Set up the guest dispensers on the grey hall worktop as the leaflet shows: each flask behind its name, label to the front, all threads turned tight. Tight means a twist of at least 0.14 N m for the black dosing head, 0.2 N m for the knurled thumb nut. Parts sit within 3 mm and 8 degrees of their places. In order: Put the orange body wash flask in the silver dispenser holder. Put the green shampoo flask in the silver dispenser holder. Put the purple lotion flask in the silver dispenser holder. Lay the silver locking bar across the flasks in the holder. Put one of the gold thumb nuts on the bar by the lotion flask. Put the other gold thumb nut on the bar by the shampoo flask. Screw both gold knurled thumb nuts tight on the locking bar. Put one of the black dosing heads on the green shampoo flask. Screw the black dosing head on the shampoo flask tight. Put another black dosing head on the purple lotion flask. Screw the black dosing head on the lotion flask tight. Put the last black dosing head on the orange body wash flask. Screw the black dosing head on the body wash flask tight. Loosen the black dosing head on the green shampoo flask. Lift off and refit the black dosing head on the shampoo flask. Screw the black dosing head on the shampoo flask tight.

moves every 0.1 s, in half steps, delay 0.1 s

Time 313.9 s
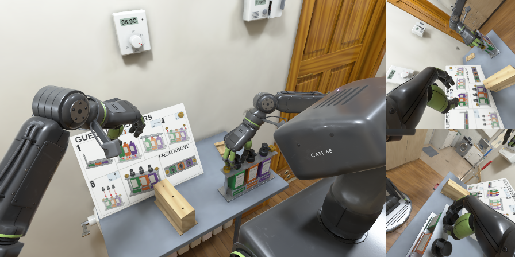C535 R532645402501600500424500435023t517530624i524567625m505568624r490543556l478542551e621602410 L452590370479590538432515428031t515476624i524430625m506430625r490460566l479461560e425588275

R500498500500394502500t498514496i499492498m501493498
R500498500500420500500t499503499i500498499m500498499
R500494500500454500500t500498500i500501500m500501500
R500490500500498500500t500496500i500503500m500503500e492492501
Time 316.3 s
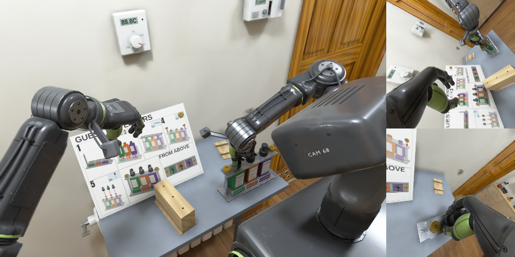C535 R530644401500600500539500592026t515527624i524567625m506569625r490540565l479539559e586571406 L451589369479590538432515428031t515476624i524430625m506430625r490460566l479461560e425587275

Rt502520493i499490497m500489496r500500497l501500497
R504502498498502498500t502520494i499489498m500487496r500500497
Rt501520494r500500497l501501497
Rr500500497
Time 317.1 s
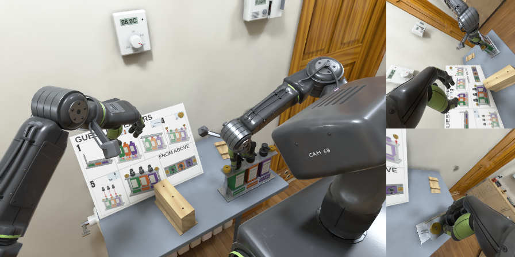C535 R530645401500600500534500594023t516529623i524566625m507568624r491541558l479540553e587571405 L452589369479590538432515428031t515476624i524430625m506430625r490460566l479461560e425587275

R506502497498404500500i498490497m499489496r499501499l500501499e585504510
R506502497498388500500
R506502497500384502500e626528504
R506500497500390502500r500501499l500501499
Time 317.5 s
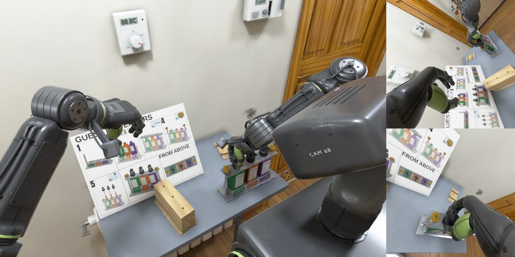C535 R530645401500600500458500591023t516528623i523566625m506568624r490541557l479541552e609574407 L452589369479590538432515428031t515476624i524430625m506430625r490460566l479461560e425587275

R506500499500398500500e602530487
R506500499500408502500e582520482
R506498501500420502500
R506498501500428502500
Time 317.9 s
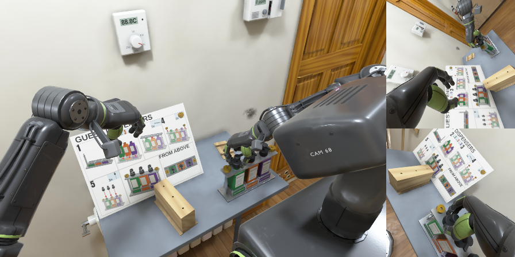C535 R531645401501600500410501544023t517529623i523566625m506568624r490542556l478541551e626578404 L452589369479590538432515428031t515476624i524430625m506430625r490460566l479461560e425587275

R504500500500430502500
R504498502502430502500t499521493r500501499
R504498502502432502500e503556514
R504498502500432502500e498572520
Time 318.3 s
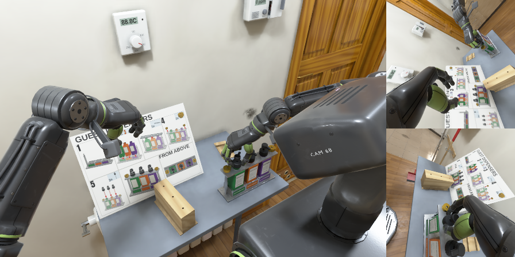C535 R531645401501600500400501494023t516528623i523566625m506568624r490543556l478541551e630586405 L452589369479590538432515428031t515476624i524430625m506430625r490460566l479461560e425587275

R504498504500422502500e478580524
R502498504500408502500e453572528
R502498504500396502500
R500498504500388502500
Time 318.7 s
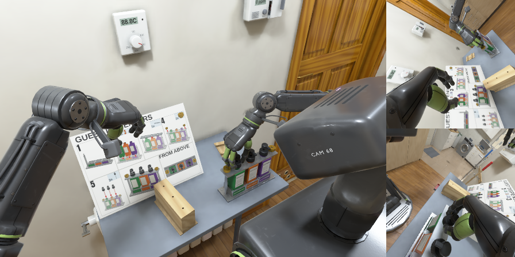C535 R532645401501600500425501434023t516529623i523566625m506568624r490543556l478541551e621600410 L452589370479590538432515428031t515476624i524430625m506430625r490460566l479461560e425587275

R500498504500396502500t499513496i499494498m500493498
R500498504500422502500t500502500i500499500m500499500e431502512
R500496502502458502500t500498500i500501500m500502500
R500492500502502500500t499496500i500503500m500503500
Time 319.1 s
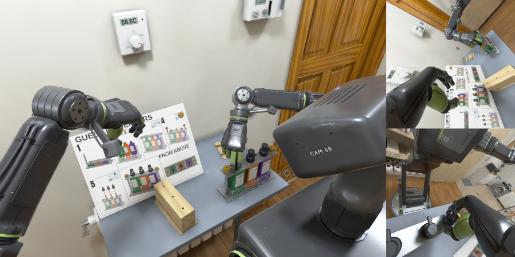C535 R532645402500600500473500404026t518527624i524568625m506569625r490543556l478541551e607601413 L452589370479590538432515428031t515476624i524430625m506430625r490460566l479461560e425587275

R502486500500542500500t498492500i500507500m500507500r500499501l500499501
R504486500500580500500t498491500i500508500r500499502l501497503
R506488499500602500500t499494500i500505500m500503500r500499505l501498505e584484480
R506492497500602500500r500499504e581476475
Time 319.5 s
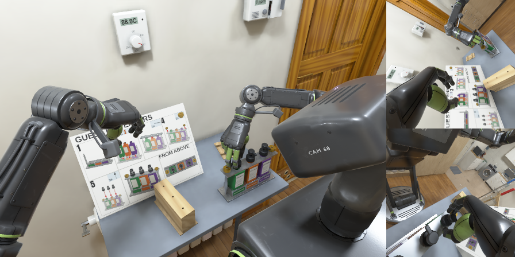C535 R531643402501600500428501430043t516518624i524576625m506576625r490542558l479539554e620599411 L452589370479590538432515428031t515476624i524430625m506430625r490460566l479461560e425587275

R503496494500598502500r500499506e567468474
R500498496500590502500r500499505l500500502
R500498496500582500500r500499504
R500500496500580500500l500500502
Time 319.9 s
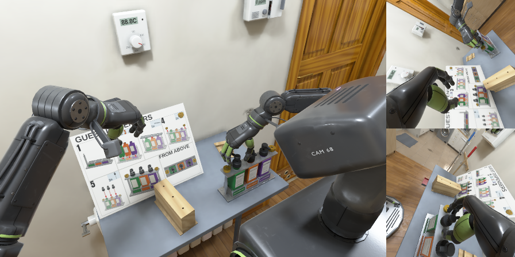C535 R532642401501600500400501492043t515518624i524576625m506575625r490540565l479539557e630593406 L452589369479590538432515428031t515476624i524430625m506430625r490460566l479461560e425587275

R500500496500580500500
R500498496500578500500l500500502e482464500
R500498498500580500500m500501500r500500501
R500498498500588498500
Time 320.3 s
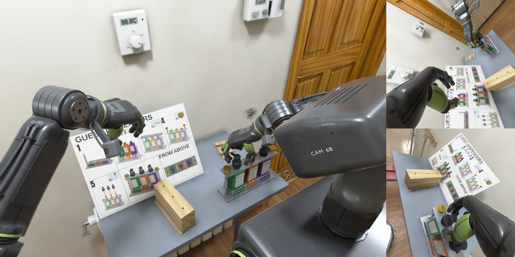C535 R531642401500600500413500550043t515518624i524576625m506575625r490540566l478539559e627586406 L452589370479590538432515428031t515476624i524430625m506430625r490460566l479461560e425587275

R498500498500594498500e418466518
R498500500500602500500
R498498500500610498500t500502500i500498500m500498500e379462509
R498502500500616498500t500511500i500489500m500489500
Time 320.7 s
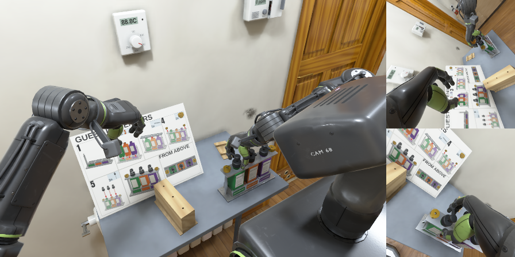C535 R531642401499600499472500596043t515518624i524575625m506576625r490540566l478539559e607579409 L452589370479590538432515428031t515476624i524430625m506430625r490460566l479461560e425587275

R500506498500616498500i500489500m500489500e379464489
R502508498500594498500t500503500i500499500m500497500e404456477
R502510498500564496500t500504499i499499499m500498499r500500499l501500499e436464478
R504508496498522498500t502514496i499495498m500494497r500500497l501500497e475486490
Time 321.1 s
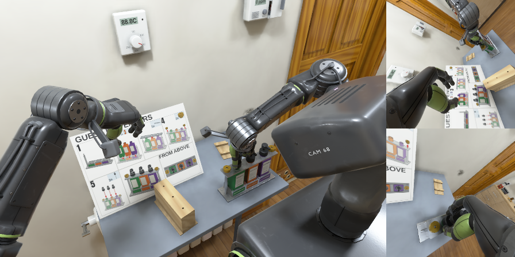C535 R530644401500600501539500592028t515526624i524568625m506569625r490540566l479539559e586571406 L452590369479590538432515428031t515476624i524430625m506430625r490460566l479461560e425587275

R504502496498482500500t502522493i499489497m500489496e510496499
R506500499500442500500r500500497l501500497
R506500497500410500500t501520494i499488497m500488496r500500497
R506498497498392502500r500500497l500500498
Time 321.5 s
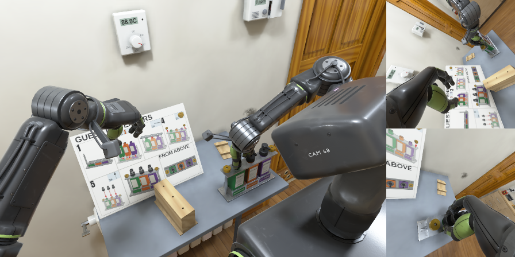C535 R530645401500600500502500600024t517529623i524566625m506568624r491540562l479539556e595572406 L452589369479590538432515428031t515476624i524430625m506430625r490460566l479461560e425587275

R506498499498388502500t500520493r500500497l500500498
R506500499500392502500i498489497r500500497l500500498
R506498499502398502500e605538490
R506498499500406502500t499520493r499501498l500501498
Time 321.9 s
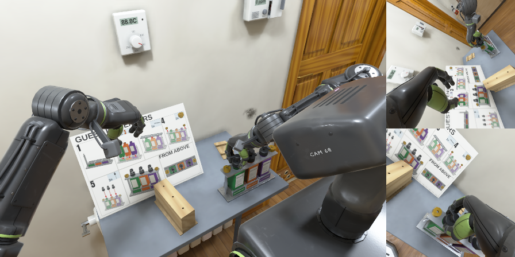C535 R531645401501600500429501571023t517529623i524566625m507568624r491539559l479539553e620579406 L452589370479590538432515428031t515476624i524430625m506430625r490460566l479461560e425587275

R504498500500416502500
R504498500500422502500
R504496500500426502500r500501499l500501499
R504496502500428502500
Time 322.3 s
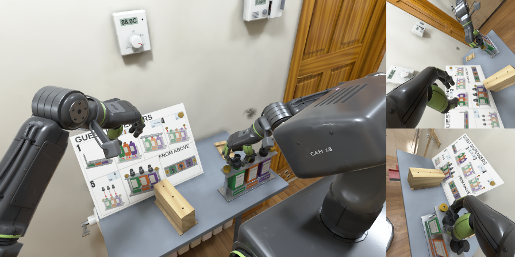C535 R531645401501600500402501518023t516529623i524566625m507568625r490541557l479540552e630585404 L452589370479590538432515428031t515476624i524430625m506430625r490460566l479461560e425587275

R502496502500428502500e503544510
R502496502500424502500r500501499l500501500e488568519
R502496504500414502500e466574525
R502496504500410502500
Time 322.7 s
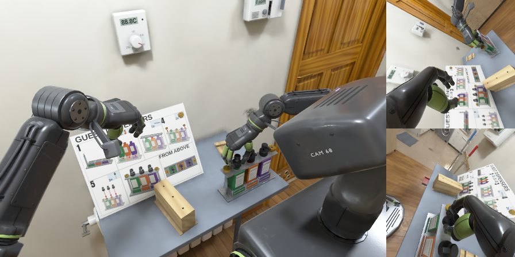C535 R532645401501600501408501460023t516529623i524566625m507568625r490542556l478542551e627597408 L452589369479590538432515428031t515476624i524430625m506430625r490460566l479461560e425587275

R502496504498426502500r500502499
R500496502498448502500
R500496502500474502500
hold
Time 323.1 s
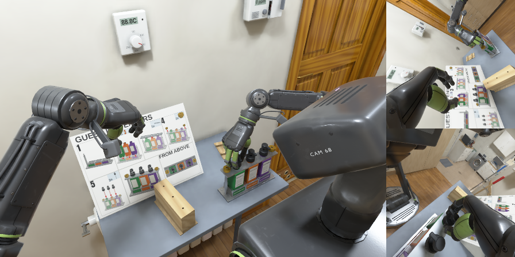C535 R532645401500600500431500428023t517529623i524566625m507568625r490543556l478542551e619601411 L452589370479590538432515428031t515476624i524430625m506430625r490460566l479461560e425587275

R500496500500498500500
hold
hold
R500496502500482500500
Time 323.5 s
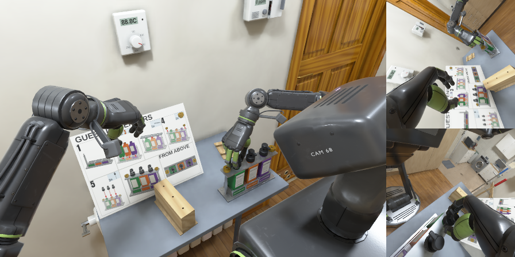C535 R532645401500600500432500427023t516529623i524566625m507568625r490543556l478542551e619601411 L452589370479590538432515428031t515476624i524430625m506430625r490460566l479461560e425587275

R500494502500460502500
R500494502500438502500e447504511
R500496502502424500500
R500496502502422500500
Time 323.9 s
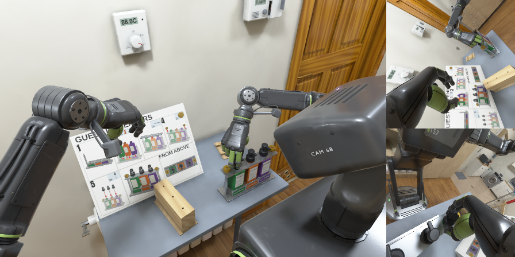C535 R532645402500600500468500405023t516529623i524566625m507568625r490543556l478542551e608602413 L452589370479590538432515428031t515476624i524430625m506430625r490460566l479461560e425587275

R500494502500428500500t498520494e433496504
R500496500500444500500
R500496500500464500500
R500496500500482502500
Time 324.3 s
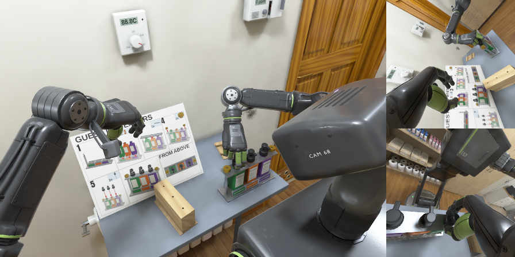C535 R532644402500600500509500400024t515529624i524566625m507568625r490543556l478542551e597602414 L452589369479590538432515428031t515476624i524430625m506430625r490460566l479461560e425587275

hold
hold
R500498500500500500500
Rt501521493
R500494500
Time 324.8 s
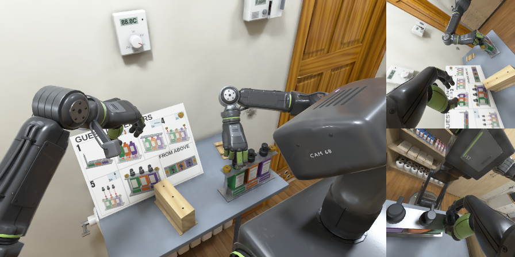C535 R532644402500600500512500401023t514529624i524566625m507568625r490543556l478542551e597602414 L452589370479590538432515428031t515476624i524430625m506430625r490460566l479461560e425587275

R500490500
R500486500
R500486498
R500486498
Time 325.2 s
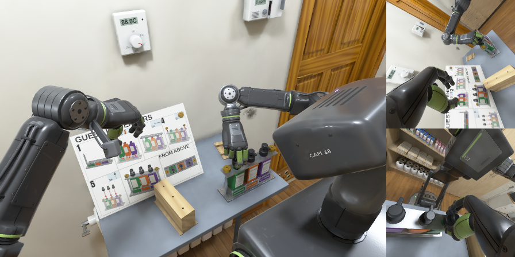C535 R531642402500600500512500401023t514529624i524565625m507568625r490543556l478542551e597601414 L452589370479590538432515428031t515476624i524430625m506430625r490460566l479461560e425587275

R502488498t502514496i499494498m499491497
Rt502513496
R502496498
Rm500492497
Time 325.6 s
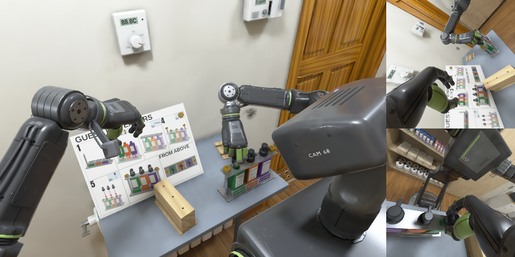C535 R531641402500600500512500401024t515528623i524566625m506568625r490543556l478542551e596600414 L452589369479590538432515428031t515476624i524430625m506430625r490460566l479461560e425587275

hold
hold
hold
R504498500
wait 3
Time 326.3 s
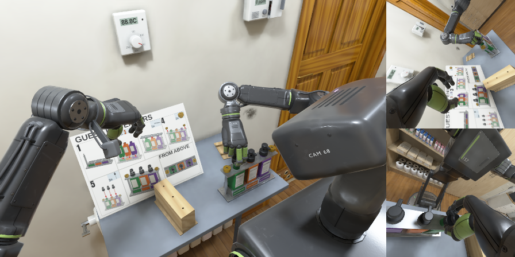C535 R531641402500600500512500401024t515528623i524566625m506568625r490543556l478542551e596600414 L452589370479590538432515428031t515476624i524430625m506430625r490460566l479461560e425587275

R504500498500512500500
R504500498500524500500
R506498499500538502500e536494499
R506498497500548502500
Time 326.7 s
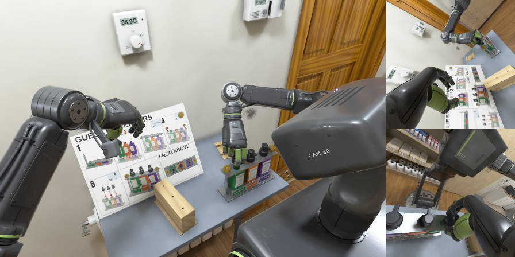C535 R531641402500600500495500400024t515528623i524566625m506568625r490543556l478542551e601600414 L452589370479590538432515428031t515476624i524430625m506430625r490460566l479461560e425587275

R506498497502552502500t502516496
R504500496502552502500t502514496
R502500496500552502500
R502500496500550502500
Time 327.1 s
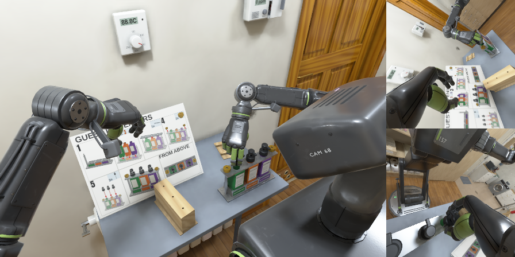C535 R532641401499600501456501410024t515528624i524566625m506568625r490543556l478542551e612600412 L452589370479590538432515428031t515476624i524430625m506430625r490460566l479461560e425587275

R504498498500540502500e539494492
R504498498500528502500
R502498498500514502500
hold
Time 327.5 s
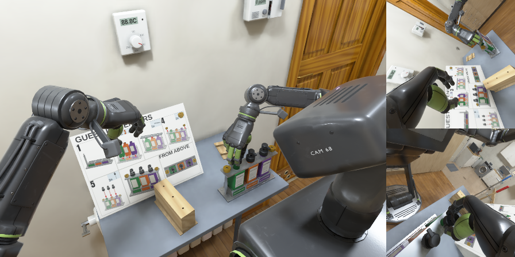C535 R532642401498600502437500422024t516528624i524566625m506568625r490543556l478542551e619600411 L452589370479590538432515428031t515476624i524430625m506430625r490460566l479461560e425587275

hold
hold
R502502498
R500508498500498498500
R500510498
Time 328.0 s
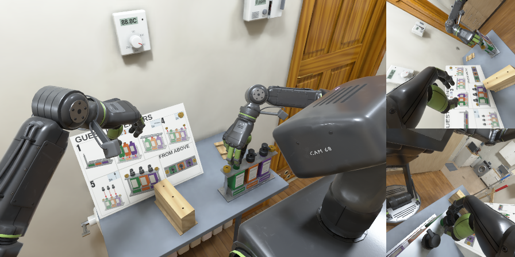C535 R532642401498600502437500422024t516528624i524566625m506568625r490543556l478542551e618600411 L452589370479590538432515428031t515476624i524430625m506430625r490460566l479461560e425587275

R502508500
R502508500
R502508498
R502506498
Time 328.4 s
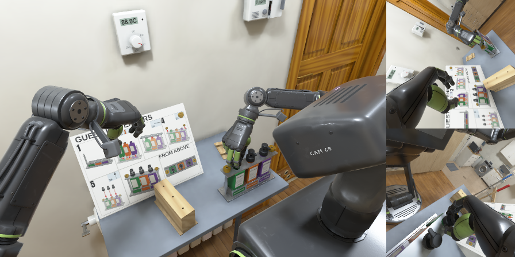C535 R532644401499600502438501422024t516528623i524566625m506568625r490543556l478542551e618601411 L452589370479590538432515428031t515476624i524430625m506430625r490460566l479461560e425587275

Rm499492498
Rt501517495i499492498m499491497
Rt501519494i499491498m500490497
R502500500500502500500t502521493i498490497m500489496
R500500500498516500500
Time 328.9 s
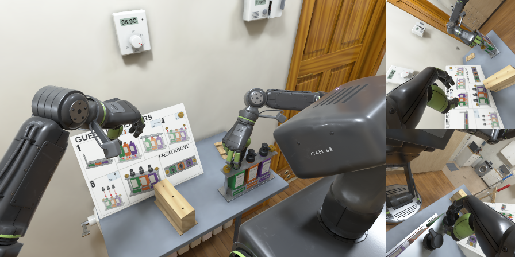C535 R532645401499600502438501422024t516529623i524566625m506568625r490543556l478542551e618601411 L452589370479590538432515428031t515476624i524430625m506430625r490460566l479461560e425587275

R500500500496536498500t502522493i498488497m499487496
R500500500498564498500t501522493e543486486
R500502500500586498500e556468479
R502502500500590500500
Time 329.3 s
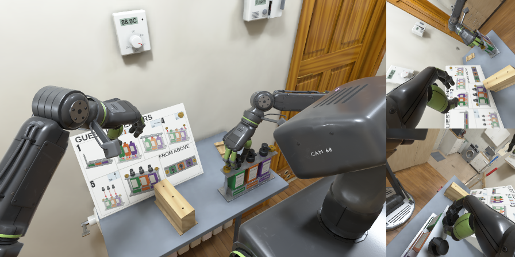C535 R532645401501600500410501456023t516528624i524566625m506567625r490543556l478542551e626597408 L452589369479590538432515428031t515476624i524430625m506430625r490460566l479461560e425587275

R502502500498584502500
R502502500498578500500
R502502500500578498500
R504504498500578498500e490494503
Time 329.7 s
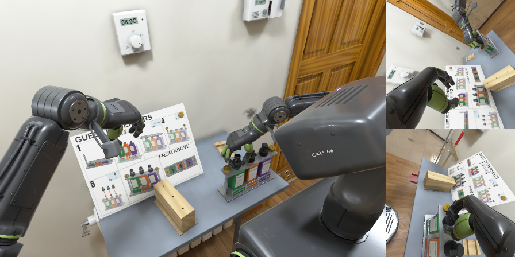C535 R531645401501600500401501515023t516528624i524565625m505567625r490543556l478542551e631593406 L452589370479590538432515428031t515476624i524430625m506430625r490460566l479461560e425587275

R504504498500578500500
R504504500500584498500
R506504501500590498500
R506506499500598498500
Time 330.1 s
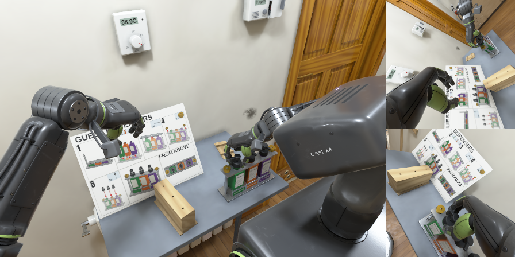C535 R531645401500600500429500570023t516528624i524566625m505568625r490543556l478542551e622591409 L452589369479590538432515428031t515476624i524430625m506430625r490460566l479461560e425587275

R506506499500608498500e386474519
R506506499500614496500e372472512
R506506499498616496500e372442490
R506506499498608496500t500522492m500488496e388414469
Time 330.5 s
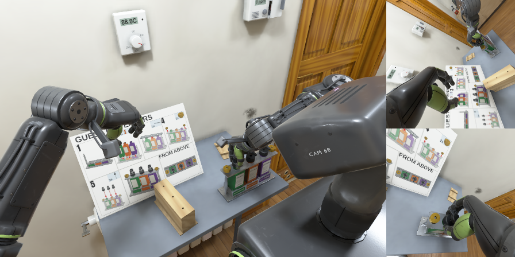C535 R530645401499600499504501600023t516528624i524566625m505567625r490543556l478542551e597582411 L452590370479590538432515428031t515476624i524430625m506430625r490460566l479461560e425587275

R508504497500580496500e419424464
R508504497500550496500e450452473
R508504497498524498500e475478486
hold
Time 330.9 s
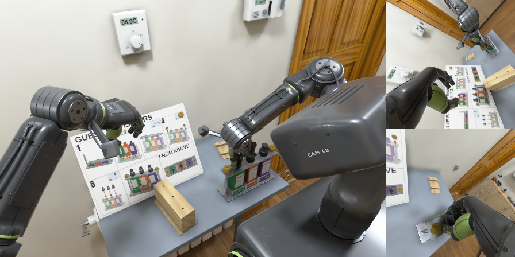C535 R530645401500600501544500590023t516528623i524566625m506568625r490543556l478542551e586570405 L452589369479590538432515428031t515476624i524430625m506430625r490460566l479461560e425587275

hold
hold
R506504497500498498500t499515496i499493498m500492498
R504502498500494498500t500503499i500498499m500498499
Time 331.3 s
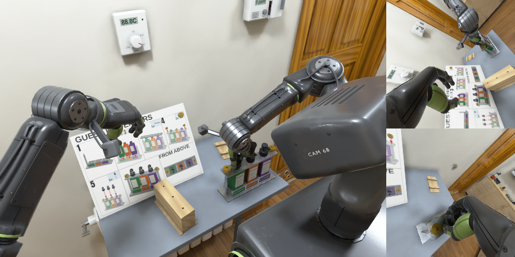C535 R530645401500600501544499590023t516528623i524566625m506568625r490543556l478542551e585570405 L452589370479590538432515428031t515476624i524430625m506430625r490460566l479461560e425587275

R504496498498482500500t500498500i500502500m500501500
R504492498498464500500t500497500i500504500m500503500
R504488498500436500500t499494500i500507500m500506500r500499501l500500501
R504488496500410502500t499492500i500508500m500507500r500498504l501498503e584500506
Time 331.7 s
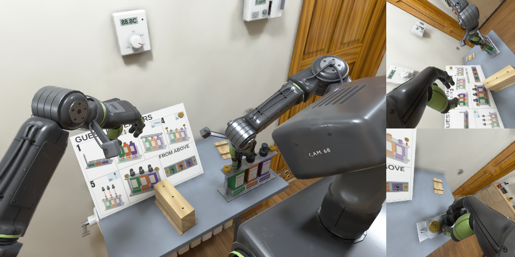C535 R530643401501600500516500599032t516524624i524570625m506571625r490543556l478542551e592570405 L452589370479590538432515428031t515476624i524430625m506430625r490460566l479461560e425587275

R504492496500398502500i500505500l500499503e606512506
R504494498500396502500t499496501r500498506l501498505e612528502
R506498499500398502500r500499504l500499503
R504498498500402502500r500500504l500500503e601536491
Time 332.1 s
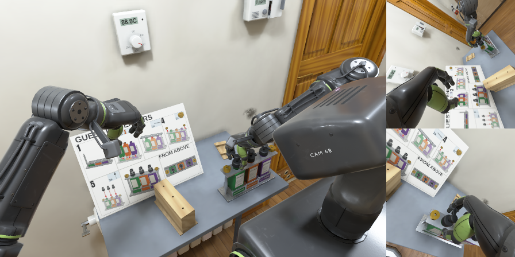C535 R531643401501600500443500582043t515517624i524575625m506576625r490540562l479539556e615575406 L452589369479590538432515428031t515476624i524430625m506430625r490460566l479461560e425587275

R504498500500410502500r500500502l500500502e580520483
R502496500500420502500r500500502
R502496500500426502500r500500502
R502498500500428504500l501500501
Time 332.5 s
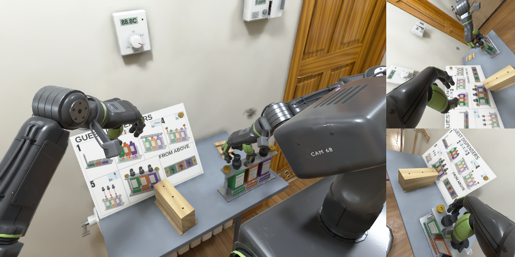C535 R531643401501600500405501532044t515517625i524575625m506576625r490540565l478539558e628580403 L452589370479590538432515428031t515476624i524430625m506430625r490460566l479461560e425587275

R502498502500430504500
R502498502500430502500e501548514
R502498500500424500500e488568523
R502498500500416500500t500503500i500498500m500498500e471578527
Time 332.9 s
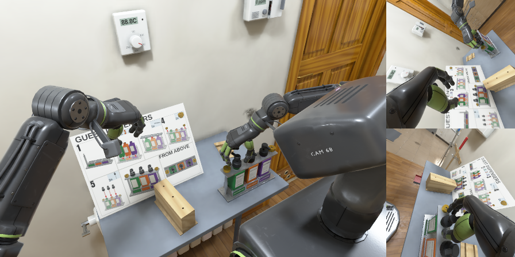C535 R531643401500600500402500478044t515517625i524575625m506576625r490541566l479539559e629590406 L452589370479590538432515428031t515476624i524430625m506430625r490460566l479461560e425587275

R502502500502408502500t500512500i500489500m500488500
R502506500502400502500t500512500i500489500
R502508498500414500500t500506499i499498500m500498499
R502512498500440500500t501512496i499496498m500496497r500500498l500500498
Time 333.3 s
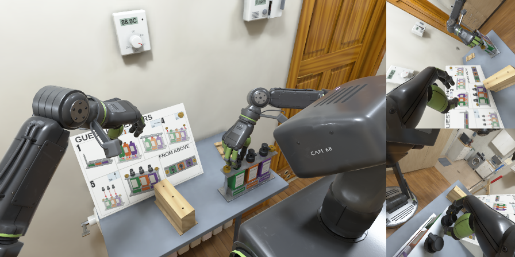C535 R531644401500600500438500421027t515526625i524568626m506568625r490541566l479539559e617600411 L452589370479590538432515428031t515476624i524430625m506430625r490460566l479461560e425587275

R504512498502480500500t502521492i499491497m500492496r500500497e482502504
R504506496502518500500t502523492i499489497m500490497l500500497e516492496
R502504496500556498500r500500497
R502502496500586498500t502522493r500500497l501501498
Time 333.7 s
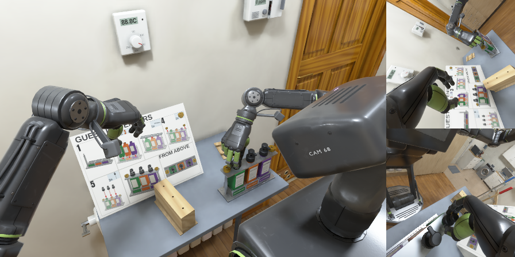C535 R531645402500600500432500427024t515528623i524567624m506567624r491541563l479539556e619599411 L452590370479590538432515428031t515476624i524430625m506430625r490460566l479461560e425587275

R502502496500594498500l501501498e562476478
R502504496500588500500r499500497l500501498e546464478
R500504496500582500500
R500504496500580500500r500501497l500500498
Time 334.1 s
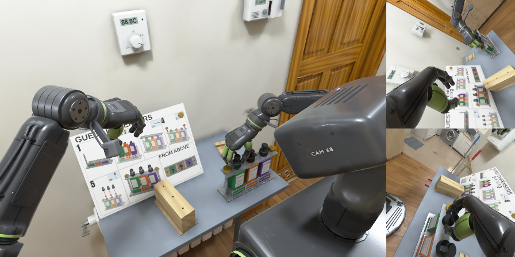C535 R531645401501600500401501484024t514528623i524567624m506567624r490541559l479541554e630593406 L452589369479590538432515428031t515476624i524430625m506430625r490460566l479461560e425587275

R500504496500578500500
R500504496500576500500t503522493r500501498l500501498e494492501
R500504496500582500500
R500506496500588500500
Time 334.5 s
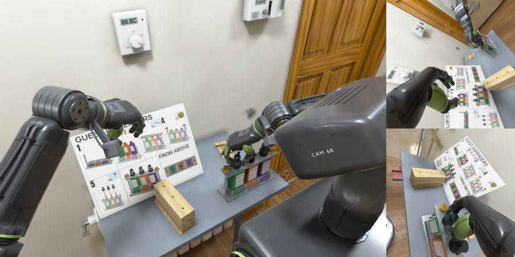C535 R531645401500600500410501543024t514528623i524567624m506567624r490542557l478542551e628590406 L452589370479590538432515428031t515476624i524430625m506430625r490460566l479461560e425587275

R500506496500594498500r500501499
R498506498500600498500
R498506498500604500500
R500506498502606500500
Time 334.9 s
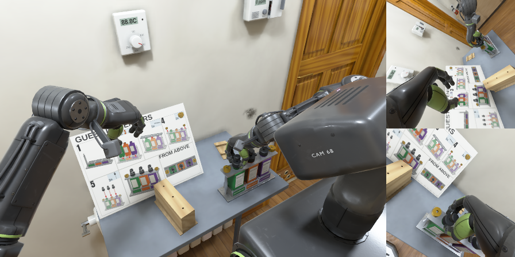C535 R531645401500600499462501592024t514528623i524567624m506567624r490542556l478542551e610586411 L452589369479590538432515428031t515476624i524430625m506430625r490460566l479461560e425587275

R500506500500606498500e382460495
R500506500500602498500t503518495i499492498m500493498e392426474
R502504500502582498500t501507498i499497499m500497499e417426466
R502502500502554500500t500499500i500501500m500501500e450456475
